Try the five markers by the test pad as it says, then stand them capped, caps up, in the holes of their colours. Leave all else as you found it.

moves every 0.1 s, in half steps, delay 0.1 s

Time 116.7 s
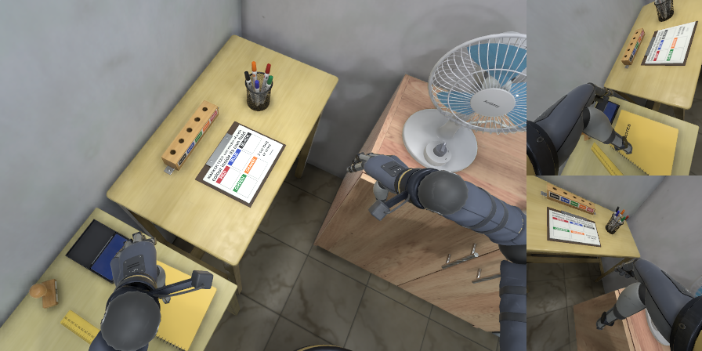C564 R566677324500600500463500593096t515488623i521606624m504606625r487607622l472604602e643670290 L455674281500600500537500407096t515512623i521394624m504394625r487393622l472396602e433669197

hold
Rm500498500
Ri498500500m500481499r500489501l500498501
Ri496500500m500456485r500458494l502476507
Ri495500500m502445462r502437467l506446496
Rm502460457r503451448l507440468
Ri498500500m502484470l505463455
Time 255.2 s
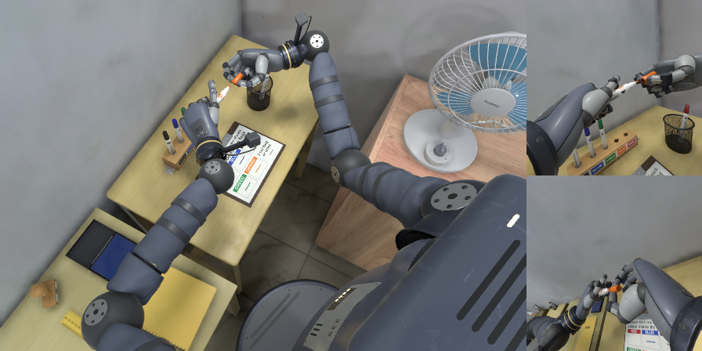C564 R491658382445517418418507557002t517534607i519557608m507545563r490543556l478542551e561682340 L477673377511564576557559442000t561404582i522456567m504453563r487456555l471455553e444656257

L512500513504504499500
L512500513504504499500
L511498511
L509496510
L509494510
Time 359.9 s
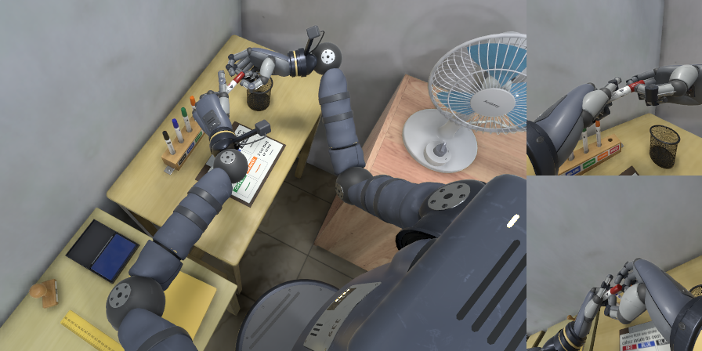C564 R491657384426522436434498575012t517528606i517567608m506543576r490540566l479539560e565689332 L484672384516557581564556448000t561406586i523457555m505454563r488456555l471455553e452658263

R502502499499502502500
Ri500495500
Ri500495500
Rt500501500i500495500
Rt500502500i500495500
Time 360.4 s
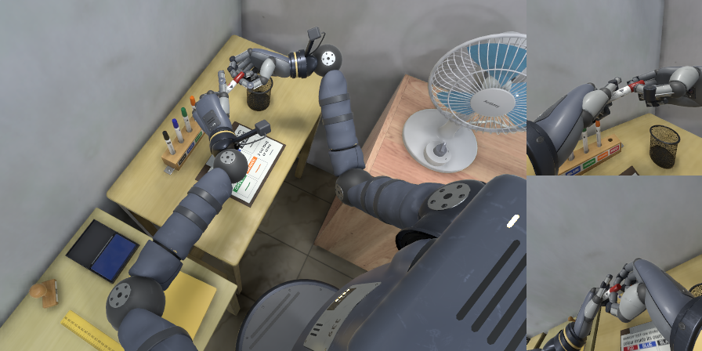C564 R492657384426520436435498576004t517533606i518560608m506543574r490540566l479539560e565690331 L484672384516557581564556448000t561406586i523457555m505454563r488456555l471455553e452658263

Ri500500499
Rt501511494i502489493m500500498r500500499l500501498
Rt503522486i505479484m500500497r500500497l500500497
Rt505529478i507472476m500500497l501500497
Rm500500497r500500497l501500497 L499500498
Rt505530476i507471475m500500497r500500497
R502498501t505529477m500500497r500500497l500500498 L498502499
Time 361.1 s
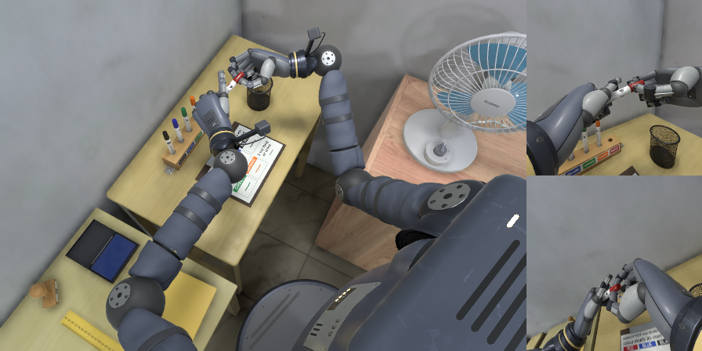C564 R492657384426520436435498576001t517535606i518559608m506543571r490540563l479539557e565690331 L484672384516557581564556448000t561406586i523457555m505454563r488456555l471455553e452658263

R503498503m500500497r500500497l500500498 L497502497
hold
Rt505529476m500500497r500501497l500501498
hold
Rm500500497l500501498
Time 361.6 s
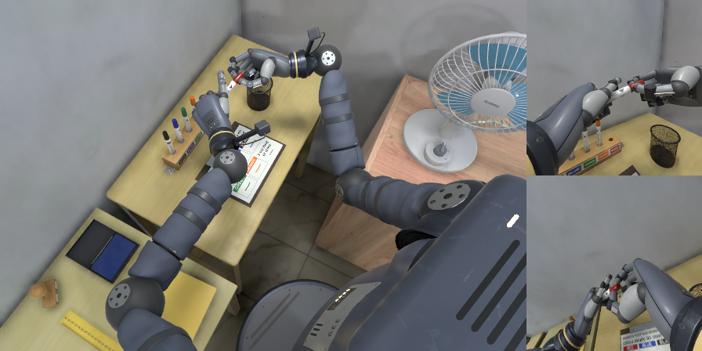C564 R492657384426521436434498575001t518536607i518559609m506544566r491540558l479540553e565690331 L484672384516558580564556447000t561406586i523457555m505454563r488456555l471455553e452658263

Rm500501498r499501499 Lt504498495i500497509m500498507r500499508l500500507
Lt504498494i500483533m500479535r500484536l499492527
L499500498t504498494i501458545m500456545r498455548l499487530
R499500498m500501499r500501499l500501499 L501498502i501458536m500467532r499469535
Lt500500499i501481513m500489508r499489508
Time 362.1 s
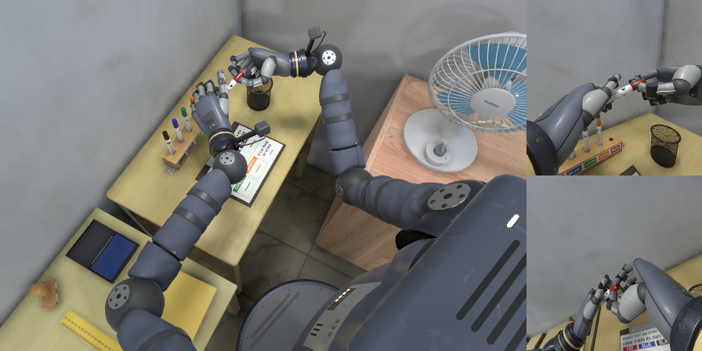C564 R492657384426520436435498576001t518536607i519559609m506544563r490541557l478541551e565690331 L484672384516557580564556448000t565404579i523432597m505426606r487430601l470447581e452658263

Li499505499m500508497r501509496l500496503
L499500498t499501501i499512496m500508497
R505496505 L494502493i500508497m500504498
R513492511 L488506487r500501500
R522490521 L480510478
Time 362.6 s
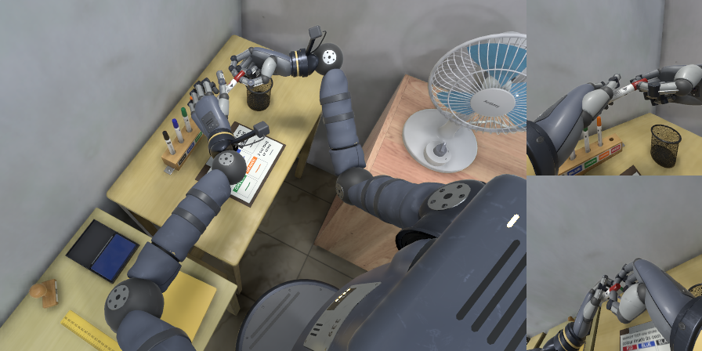C564 R493656385426521436435498576001t518536607i519559609m506545563r490542556l478542551e565690331 L483672383516557581564556448000t564405580i523430600m505428605r488433599l470440586e451658262

R526488526 L474512474
R526488528 L469514471e475504469
R521490525504500499500 L469516471e475504469
R510498520514496496500 L471518470501500498500e479510468
R498508515523494492500 L473520470
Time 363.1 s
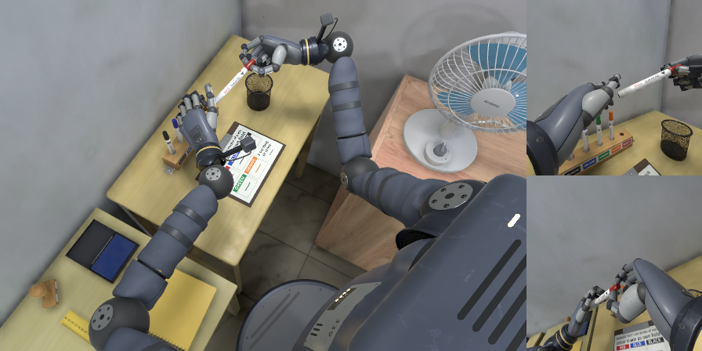C564 R499654391426522437434497575001t518536607i519559609m506545563r490542556l478542551e568686337 L476676376516557581565556448000t564405580i523431599m505428605r488433600l470440586e446660255

R489516511530492490500 L471522470501498498500
R482520509535492491500 L473524470501498496500
R480520510537492490500 L474524472501498496500
R479522508536492488500 L474522472e487510468
R479522508534492489500 L477520477501500498500e488508472
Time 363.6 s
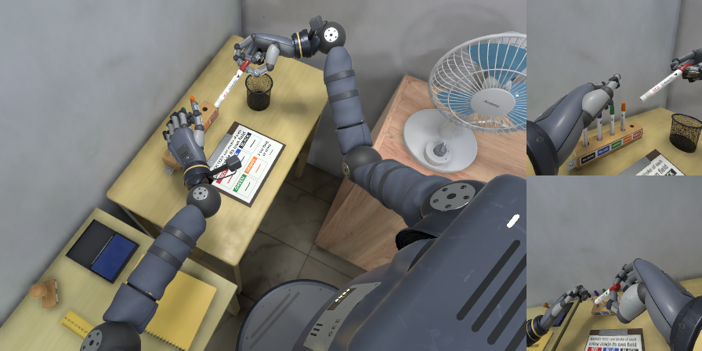C564 R495660395434547442428481567001t518536607i519559609m506545563r490542556l478542551e568682342 L468682368516556581567554449000t564405580i523431599m505428605r488433600l470440586e442665246

R479522508535490491500 L483514482501500498500e492508479
R479522508537490490500 L491508490e497506488
R479522506537492490500 Le499502496
R481524505537492490500 L499500498
R481524505536492488500
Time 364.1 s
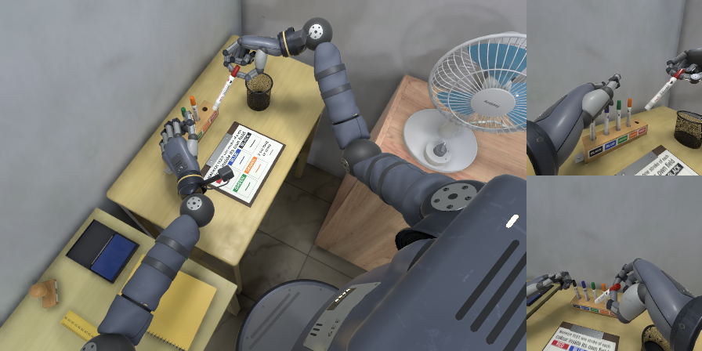C564 R490667397444570456420469552001t518536607i519559609m506545563r490542556l478542551e568679345 L466685365517555582568554450000t564405580i523431599m505428605r488433600l470440586e440667241

R479522506534492489500
R479522506535490491500 L500500500502500499500
R481522505537490490500
R481524505537492490500
R478524504535492491500
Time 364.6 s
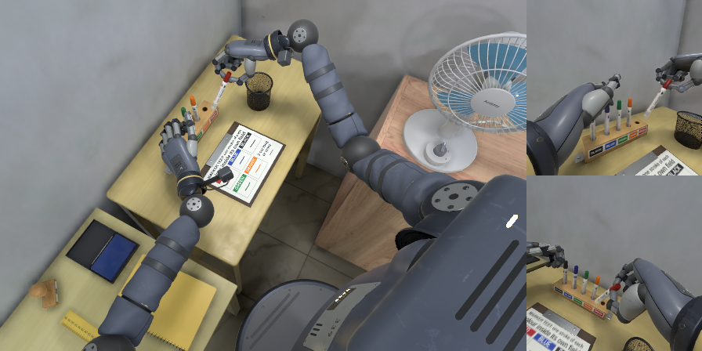C564 R485674400455587478413463532001t518536607i519559609m506545563r490542556l478542551e567678346 L465685365517554582568554450000t564405580i523431599m505428605r488433600l470440586e440667240

R474524505531492492500
R469522506523494494500
R463520508514496496500
R464514505506498498500
R472510505
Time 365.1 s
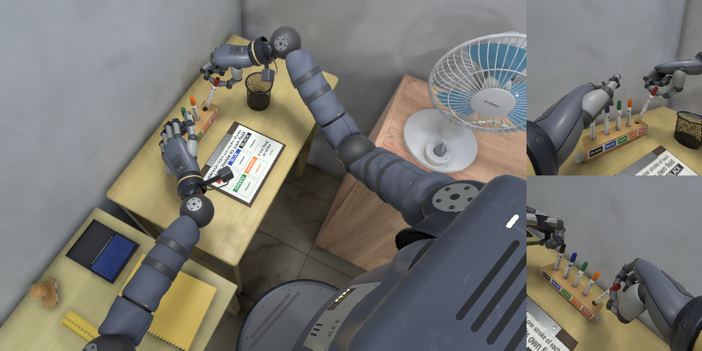C564 R477680402461592495409462519001t518536607i519559609m506545563r490542556l478542551e564677346 L465685365517554582568554450000t564405580i523431599m505428605r488433600l470440586e440667240

R486504502
R496500501
hold
hold
R500508500499500498500
R500516500497500497500
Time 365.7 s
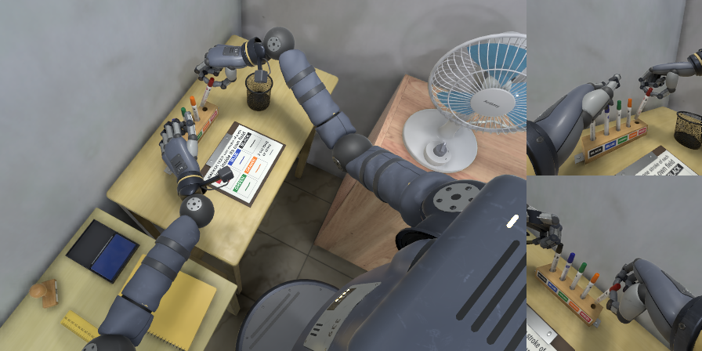C564 R474681403461592495409462519001t518536607i519559609m506545563r490542556l478542551e561676347 L465685365517554582568554450000t564405580i523431599m505428605r488433600l470440586e440667240

R501516502495498497500
R502512501
R508506498
R512504497499500498500
R504500499500500492500
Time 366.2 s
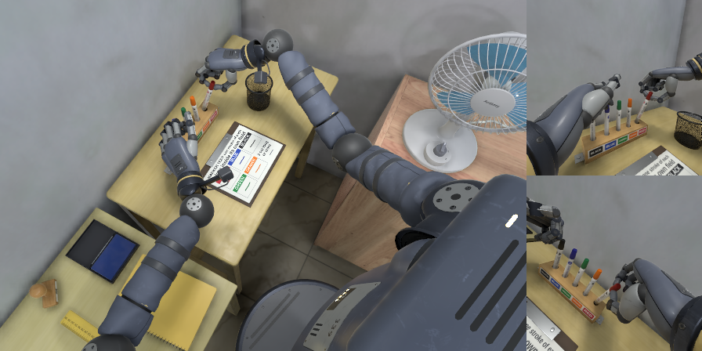C564 R475684403463592493409464519001t518536607i519559609m506545563r490542556l478542551e561676347 L465685365517554582568554450000t564405580i523431599m505428605r488433600l470440586e440667240

R492498502498500486500
R478496504496500476500
R469496506494500470500
R465494507494500469500
R469496506494500470500
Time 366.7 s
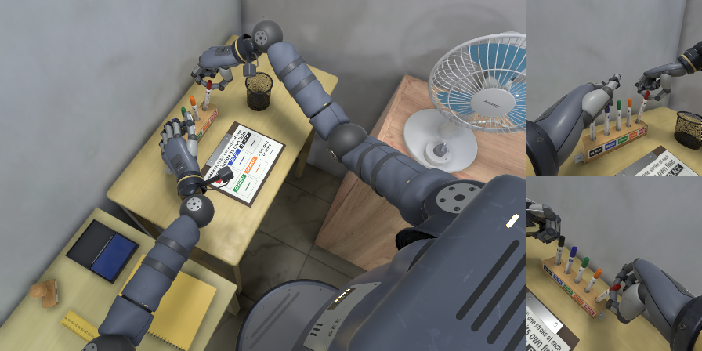C564 R472684403478597490404480520001t519536607i518559608m506545563r490542556l478542551e556668350 L465685365517554582568554450000t564405580i523431599m505428605r488433600l470440586e440667240

R478500504497502480500
R488508501
R496520501499500498500
R499528502
R498530501t503528475r500501500
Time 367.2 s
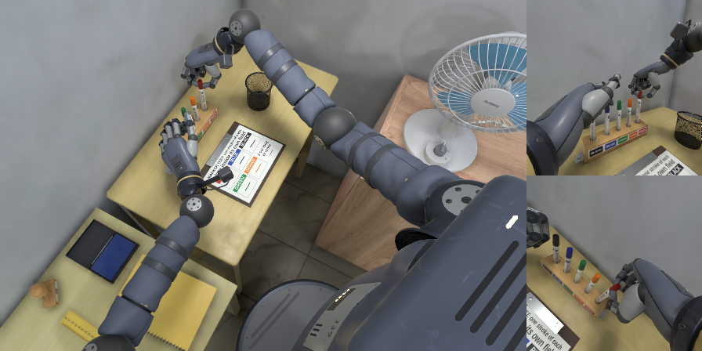C564 R468686404493599487402496521001t519536607i518559608m506545563r490542556l478542551e548659353 L465685365517554582568554450000t564405580i523431599m505428605r488433600l470440586e440667240

R498526499
R499514498
hold
hold
hold
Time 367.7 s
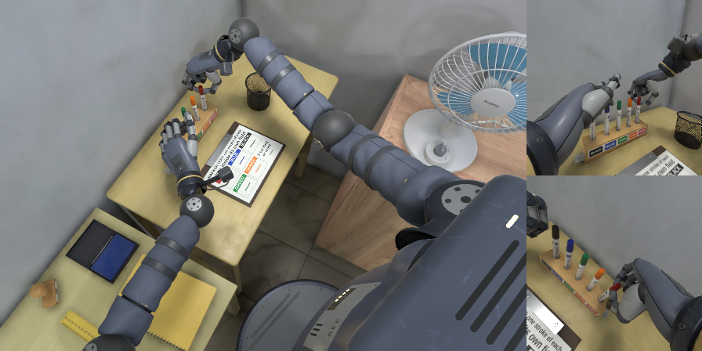C564 R467691404493599487402496521001t519536607i518560608m506545563r490543556l478542551e547660352 L465685365517554582568554450000t564405580i523431599m505428605r488433600l470440586e440667240

Rt503528477i507471476
Rt501515491i503483491
Rt500499500i500499500
R500496500t500498500i500502500 L501498498
R500488500t500497500i500504500 L504496493
R507468494t500497500i500504500 L510492483
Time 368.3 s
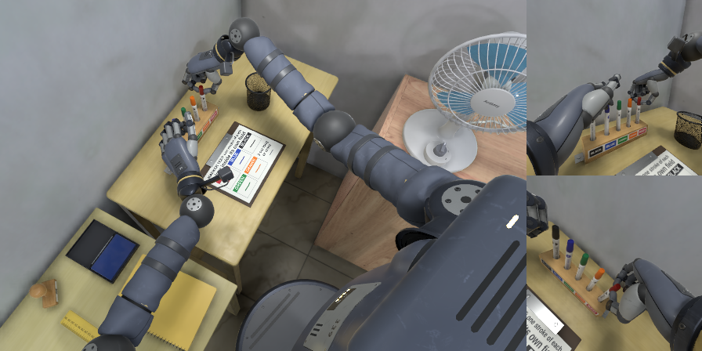C564 R467691404493599487402496521003t519534607i518560609m506545563r490543556l478542551e548660352 L465685365517554582568554450000t564405580i523431599m505428605r488433600l470440586e440667240

R516450483t500491501i499508499m500499503r500499502l500499502 L516486469
R534444464t498486500i498514499m500498507r500497504l500499503 L524478456e486494477
R551446449t496482506i497520509m500498507r500498506l501498506 L528476449e483492476
R559456441t496485507i498515508m500500507r500499504l500500504 L528476451e488494476
R557466443m500500505l500500502e542540487 L524480458e490498480
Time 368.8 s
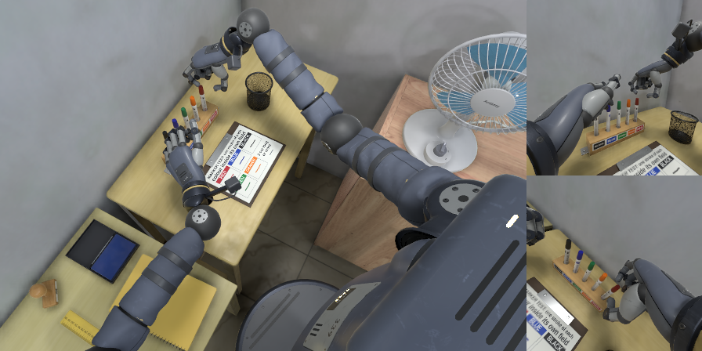C564 R474679397492599487402495521026t517519609i516577611m506543569r490540560l478540554e554665352 L470680356517554582568554450000t564405580i523431599m505428605r488433600l470440586e437666235

R541478460t499495503r500500502l500500502 L515488471
R521488478t500498501 L508494483
R508496490t501499501r500500502
Rr500500502l501500501
Rr500500502l501500501 L500500500
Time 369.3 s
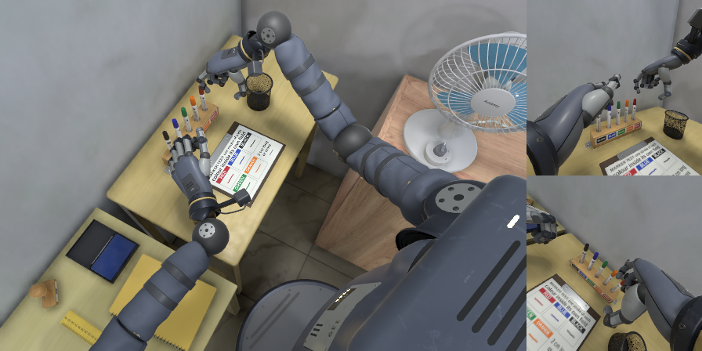C564 R483674388492599487402495521039t515509615i515585616m506543574r490540564l478540558e561671350 L474677349517554582568554450000t564405580i523431599m505428605r488433600l470440586e436666232

hold
R500498500m500500501l500499501
hold
hold
hold
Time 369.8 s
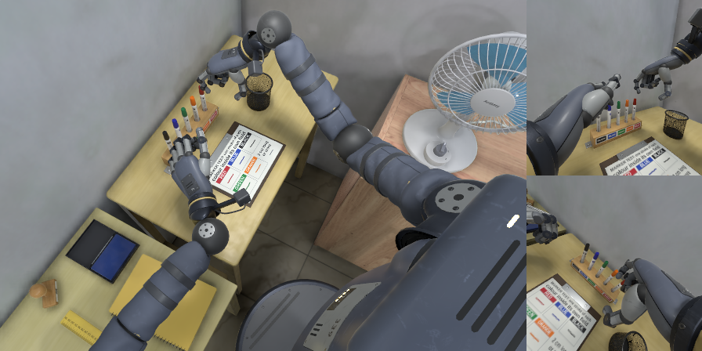C564 R483674388493599487402496521040t515509616i515585616m506543574r490540566l479539559e561671350 L474677349517554582568554450000t564405580i523431599m505428605r488433600l470440586e436666232

R500500500
hold
hold
hold
hold
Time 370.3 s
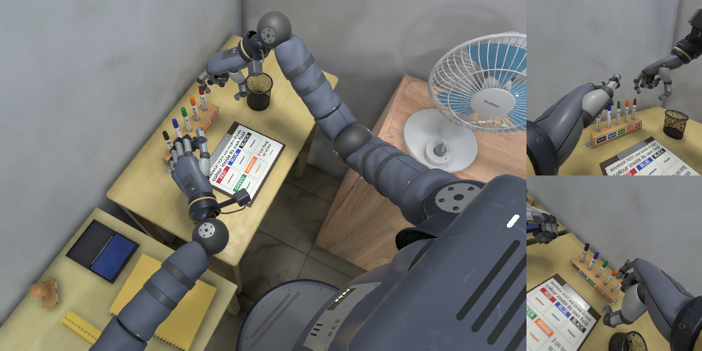C564 R483674388493599487402496521040t515509616i515585616m506543575r490540566l479539559e561671350 L474677349517554582568554450000t564405580i523431599m505428605r488433600l470440586e436666232

done
